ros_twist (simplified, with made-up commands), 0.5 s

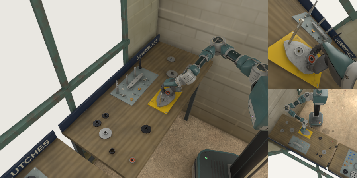R 524 -222 37, -2 -5 -100, 94 -35 0, 42, tips 15 18 124, 24 77 125, 6 73 124, -10 41 60, -21 40 54. Base. Camera 592 754 1091, 11 -67 -73, -99 -17 0

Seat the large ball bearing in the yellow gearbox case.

twist: {linear: {x: -0.001, y: 0.000, z: 0.030}, angular: {x: 0.08, y: -0.04, z: 0.01}}
gripper: {position: 0.041}
thumb: {thumb_x: 0.000, thumb_y: 0.002, thumb_z: 0.000}
index: {index_x: 0.000, index_y: -0.007, index_z: 0.001}
middle: {middle_x: 0.000, middle_y: -0.008, middle_z: 0.002}
ring: {ring_x: 0.000, ring_y: 0.002, ring_z: 0.007}
little: {little_x: -0.001, little_y: 0.000, little_z: 0.002}
cmd_vel: {linear: {x: 0.000, y: 0.000}, angular: {z: 0.000}}
